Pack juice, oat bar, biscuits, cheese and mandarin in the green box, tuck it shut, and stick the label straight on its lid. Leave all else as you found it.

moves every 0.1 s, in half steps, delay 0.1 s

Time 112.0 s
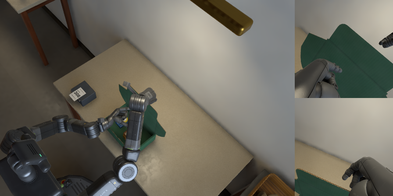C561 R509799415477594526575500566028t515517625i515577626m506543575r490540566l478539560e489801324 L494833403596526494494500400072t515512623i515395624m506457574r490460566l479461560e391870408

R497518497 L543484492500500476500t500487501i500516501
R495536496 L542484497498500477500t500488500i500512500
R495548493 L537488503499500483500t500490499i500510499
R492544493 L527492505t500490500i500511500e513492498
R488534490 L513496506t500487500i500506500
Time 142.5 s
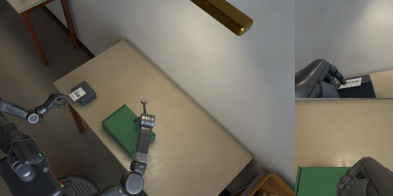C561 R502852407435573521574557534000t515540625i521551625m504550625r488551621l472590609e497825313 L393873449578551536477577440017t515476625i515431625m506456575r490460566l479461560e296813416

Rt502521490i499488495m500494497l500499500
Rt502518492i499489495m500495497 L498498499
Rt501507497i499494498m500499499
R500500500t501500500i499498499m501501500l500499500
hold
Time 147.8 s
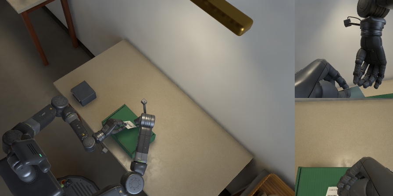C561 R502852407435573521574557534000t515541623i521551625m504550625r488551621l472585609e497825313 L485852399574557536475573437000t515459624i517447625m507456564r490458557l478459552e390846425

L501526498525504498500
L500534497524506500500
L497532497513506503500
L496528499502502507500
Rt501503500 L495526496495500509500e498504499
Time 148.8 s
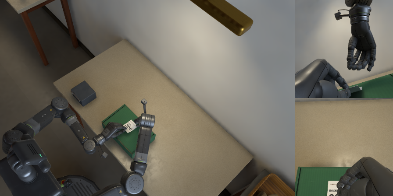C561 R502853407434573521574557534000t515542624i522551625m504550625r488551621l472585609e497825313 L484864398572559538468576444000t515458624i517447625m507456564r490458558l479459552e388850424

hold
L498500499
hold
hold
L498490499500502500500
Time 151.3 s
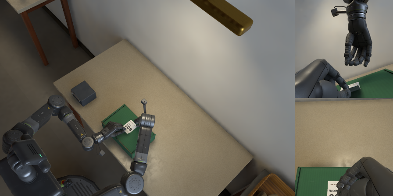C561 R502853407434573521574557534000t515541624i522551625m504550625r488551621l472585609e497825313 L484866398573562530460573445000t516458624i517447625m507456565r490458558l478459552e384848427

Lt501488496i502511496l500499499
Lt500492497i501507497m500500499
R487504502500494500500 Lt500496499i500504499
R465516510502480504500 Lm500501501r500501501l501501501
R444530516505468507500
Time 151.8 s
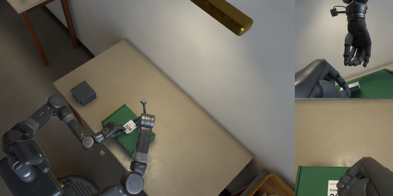C561 R500853407434573519573557536000t515541624i522551625m504550625r488551621l472585609e497825314 L484866398573562529460573445000t515458624i516447625m507455563r490457556l478458551e384848427

R433538519506462508500 Li501505498
R440538514505468507500t501503499i499497499
R454540505503480505500
R473536498
R484536494l499501500 L497496497
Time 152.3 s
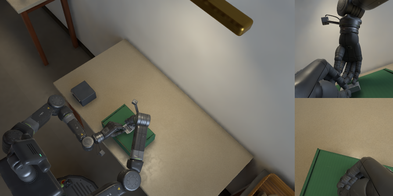C561 R488861410427569505559559555000t515542624i521551625m504550625r488551621l475582609e493831318 L484867398573562529460573445000t515459625i517447625m507456564r490458557l478459552e384848427

R487536494l497502500 Lt501493497m500500501
Rl495502500 Lt501492497i501506498m499500500
R490528497498500506500t500502499l494503500 Lt501490496i501507497m500500499r500499499
Rl494502500 Lt501489496i501509496l500499499
Rl494501501 Lt501488496i502510496m500499499
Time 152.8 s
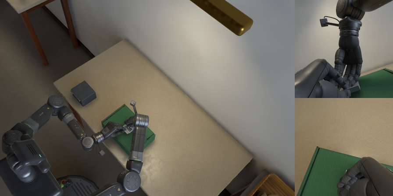C561 R487864410429570505561557555000t515541624i521551625m504550625r488547620l478573608e493833317 L484867398573562529460573445000t515459624i517447625m506456564r490457557l478459552e384848427

Rl494500501 Lt501491497i501508497
Lt500497499i500503499m499500500l500501500
Rl495500501 Lt500501500i500499500m500501501l500501501
Lt500502500
Rl495501501 Lt500502500i500498500
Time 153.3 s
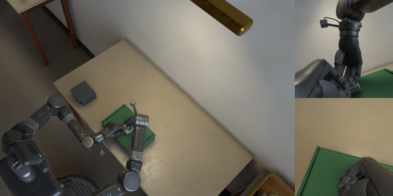C561 R487864410429570504560558555000t514541623i521551625m504550625r489546620l477569608e493833318 L484866398573562529460573445000t515460624i517447625m506455564r490457556l478459552e384848427

Rl496501501 Lt500502500i499497500
Rl496501501 Lt500506499i499494500m500500501r500501502l501500501
Rl496501501 Lt500507500i499494501m500501505r500502504l501502503
Lt500506500m500500504r500501504l501503503
Lt500505500m500500503r500500504l500501505
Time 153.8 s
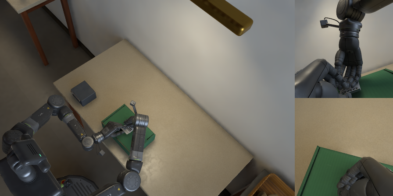C561 R487864410429570504560558555000t514541623i521551625m504550625r489546620l476567608e493833318 L484866399573562529460573445002t515466624i516441625m506456567r490458559l478460554e384848427

Li500499500m500500502r500500504l500500504
R492518493l497501501 L497496497t501505500i500499500m500500502
R494520495 L497494495m500500502l501500502
L492492491t500504501m500500502r500500502
Rl496502501 L488494487m500500502
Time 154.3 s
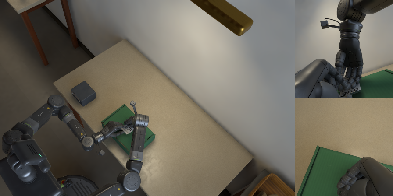C561 R487865410429570504560558555000t514541623i521551625m504550625r489546620l476564608e493833318 L484866399573562530460573445007t515469624i516439626m506456571r490459564l479461559e384848427

Rl497503501 L486494485m500500502r500501501
R498514496l497504501 L486494485t501500501m500500502r500501501
Rl497504501 L485494484t501499500m500500502
Rl497505502 L482492482
Rl497505502 L482494484t501498500e502498501
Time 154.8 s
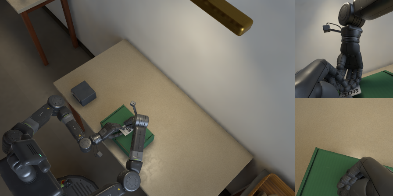C561 R486866410428569504560559555000t514541623i521551625m504550625r488548620l476558607e493834318 L480865395573562529460573445008t515470625i516439626m507456574r490460566l479461559e383849427

R497510495 L486494485t500498500
L491494489
Rl497504501 L495496496
hold
hold
hold
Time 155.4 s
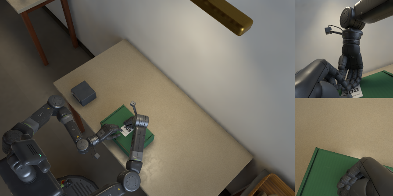C561 R486866410428569504559559555000t514541623i521551625m504550625r488548620l476558607e493834318 L478864393573562529460573445005t515468625i516439626m507456574r490460566l479461559e384849427

hold
hold
L500500497
hold
hold
L501498498
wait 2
R500494497 L480486480t500505500i499495500
R504482498 L458474469498500499500t500510500i499489500
R516482512 L434464485487498497500t500512500i500488500e474496512
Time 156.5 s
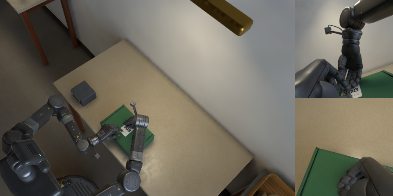C561 R486865410428569504559559555000t514541623i521551625m504550625r488549621l475559608e493834318 L477863392573562529460573445007t515469625i516438626m507456574r490460566l479461559e384849427

R527490521l499502501 L422460523474494496500i500491500e438486529
R520506520 L423464574460490495500i500496500e393472545
R508514509 L433474614451488492500e357462546
R500516500 L439480635447488491500e336448538
R497510497l499501500 L442482638447488491500e336438522
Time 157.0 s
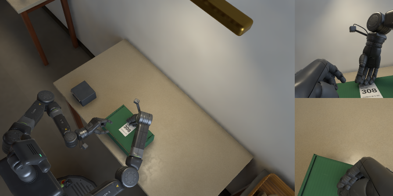C561 R490864413427568504559560555000t514541623i521551625m504550625r488551621l473561609e491831322 L461856402574565518466559427024t515481625i515426626m507456574r490460566l479461559e365845434

R492498493 L444482639447488491500e344432506
R485484487 L444482639446488493500e359432492
R472478471 L443482633448488493500e381440482
R458480456 L446482625451488492500e403450477
R452494448 L455484601460490492500e430462480
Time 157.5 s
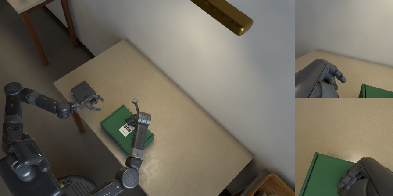C561 R488863412427568504559560554000t514541623i521551625m504550625r488551621l472562609e492832319 L447852435578563496478521405025t515481625i515426626m507456574r490460566l479461559e329830435

R452508451e522524453 L467486575468492494500
R468518467 L483492541
R486520485
R498514496 L498498499500500500500
R500504497
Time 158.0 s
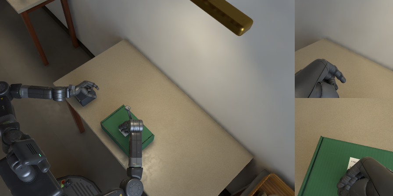C561 R479865403427568505559559554000t514541623i521551625m504550625r488551621l473561609e497837310 L440849452581557486483500401025t515481625i515426626m507456574r490460566l479461559e319824432

R500482497
R504456493l499502501
R520436477
R535436459
R542446451 L501498496
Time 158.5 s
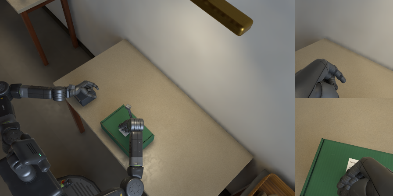C561 R480859401427568504559560554000t514541623i521551625m504550625r488551621l473562609e498834309 L440849452581557486483500401025t515481625i515426626m507456574r490460566l479461559e318824432

R537456458
R522474474
R509488489
hold
hold
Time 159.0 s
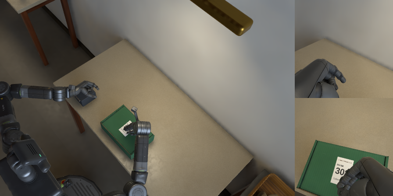C561 R488850394427568505559560554000t514541623i521551625m504550625r488551621l473562609e501830304 L440849451581557486483500401025t515481625i515426626m507456574r490460566l479461559e319824432

hold
hold
hold
L501496496
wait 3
R515496476510506495500t501500500i500501500m499503500r499503501l500502500 Lt500504500i500496500
R535496453522514490500t500487502i501512502m499515502r499513502l499510501 Lt500510500i500490500
